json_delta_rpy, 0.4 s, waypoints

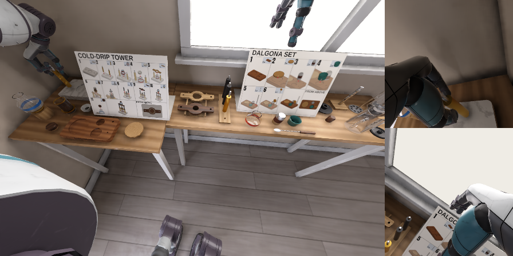R 781 -78 383, -1 1 -100, 94 34 0, 119, tips 21 -14 152, 30 130 154, 6 130 155. L 560 961 133, 1 0 -100, 61 -79 1, 17, tips 21 -32 153, 23 -84 155, 9 -54 92. Base. Camera 220 25 553, 52 19 -83, 35 -94 0

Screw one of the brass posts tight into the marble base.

{"right": {"position": {"x": 0.3, "y": -0.2, "z": -0.2}, "thumb": {"thumb_x": -0.1, "thumb_y": 0.1, "thumb_z": 0.0}, "middle": {"middle_x": -0.1, "middle_y": 0.0, "middle_z": 0.0}}, "left": {"position": {"x": 0.0, "y": 0.1, "z": -0.3}, "rotation": {"roll": 0.1, "pitch": 0.2, "yaw": 0.1}, "grip": 0.09, "thumb": {"thumb_x": 0.0, "thumb_y": -4.5, "thumb_z": 0.0}, "index": {"index_x": 1.0, "index_y": 6.1, "index_z": 0.0}, "middle": {"middle_x": -0.2, "middle_y": -0.1, "middle_z": 0.0}}, "base": {"forward": -0.1, "left": 0.0, "turn_left": 0.0}}
